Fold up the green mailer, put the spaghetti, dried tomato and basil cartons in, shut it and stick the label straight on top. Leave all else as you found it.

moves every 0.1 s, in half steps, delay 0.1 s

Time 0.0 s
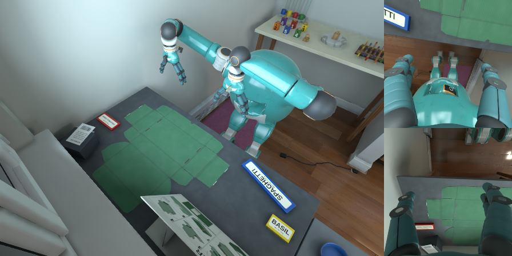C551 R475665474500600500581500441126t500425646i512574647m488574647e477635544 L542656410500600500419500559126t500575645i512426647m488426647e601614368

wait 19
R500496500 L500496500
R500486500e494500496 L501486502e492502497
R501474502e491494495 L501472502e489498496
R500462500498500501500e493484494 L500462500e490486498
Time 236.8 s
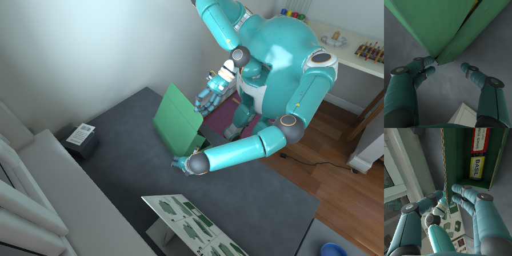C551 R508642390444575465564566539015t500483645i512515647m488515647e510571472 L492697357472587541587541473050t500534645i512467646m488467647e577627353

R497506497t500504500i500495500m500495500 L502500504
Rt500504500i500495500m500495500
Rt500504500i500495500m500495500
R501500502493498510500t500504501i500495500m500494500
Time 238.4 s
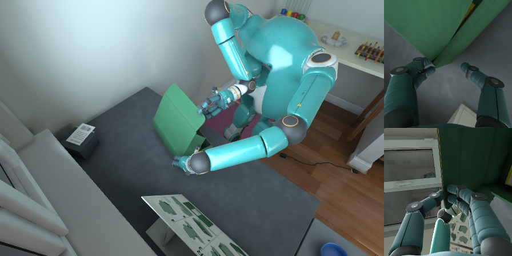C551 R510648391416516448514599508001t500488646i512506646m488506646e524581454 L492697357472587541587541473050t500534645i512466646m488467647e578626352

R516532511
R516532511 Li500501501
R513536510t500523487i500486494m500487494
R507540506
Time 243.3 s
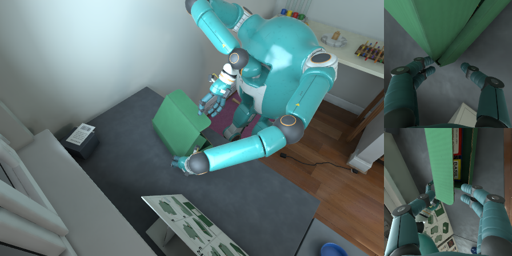C551 R515650395462590477576544547050t500466646i512533647m488533647e504579473 L491697357472587541587541473049t500534645i512467646m488467647e577627353

R444498477528498455500
R441502476523498463500
R460504483514498478500
R483502492505500491500
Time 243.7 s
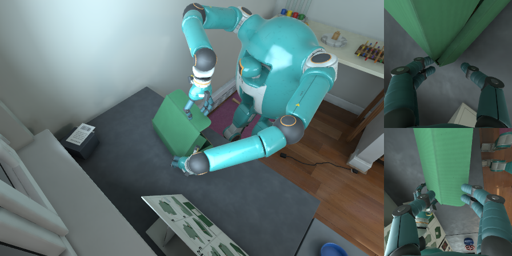C551 R504649391496600497584505554050t500466646i512533647m488533647e503590467 L491697357472587541587541473049t500534645i512467646m488467647e577627353

R496500500
hold
hold
hold
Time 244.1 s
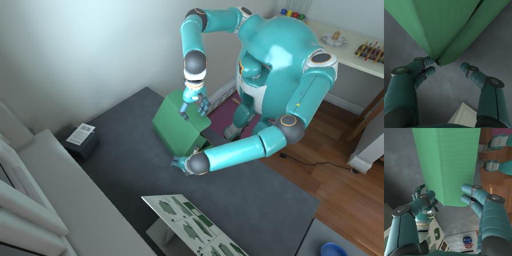C551 R502649391500600499584500554050t500466646i512533647m488533647e504592465 L491697357472587541587541473049t500534645i512467646m488467647e577627353

R503520501e497500503 L504500500500498500500
R507540506 L508498499
R514546511499500503500 L506498499500498500500
R516544512497500503500
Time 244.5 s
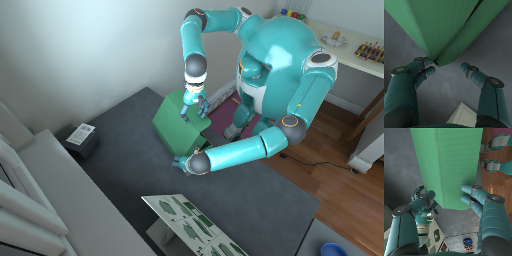C551 R503653391500600499584501554050t500466646i512533647m488533647e503593466 L492697357471587541587541474049t500534645i512467646m488467647e578627352

R519544513496500506500 L500500500
R516546512493500510500
R510540507488500518500i500499500m500499500
R500534500485500524500e496486511
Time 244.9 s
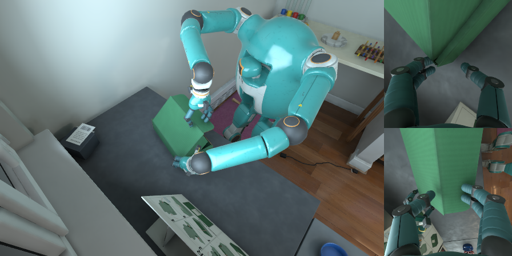C551 R507663394495600496584506554051t500466646i512534647m488534647e500595469 L492697357471587541587541474049t500534645i512467646m488467647e578626352

R497530497484500527500m500498500
R494530496484500527500
R486534493488500516500i500497500m500497500
R479536487496500506500
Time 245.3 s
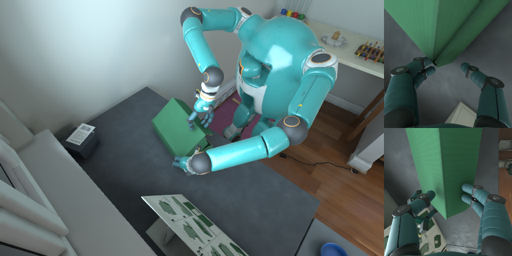C551 R507669393477596485581527552052t500466646i512535647m488535647e500593470 L492697357471587541587541474050t500534645i512466646m488467647e578626352

R474534485503500497500i500496500m500496500 Li500501500
R476530485504500494500i500495500m500495500 Li500502500
R486526493499500503500
R498524501493500510500i500494500m500494500 Li500503500
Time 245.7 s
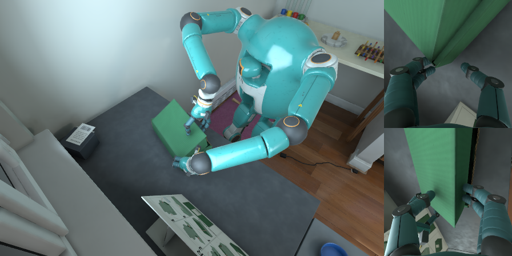C551 R503676391478596485581527552052t500466646i512535647m488535647e499598469 L492697356471587541587541474050t500534645i512465647m488467647e578626352

R504520505492500512500
R508520508494500511500e505492498 Li500504500
R510520509495502509500
R510518509496502506500i500496499m500496499 Li500504500
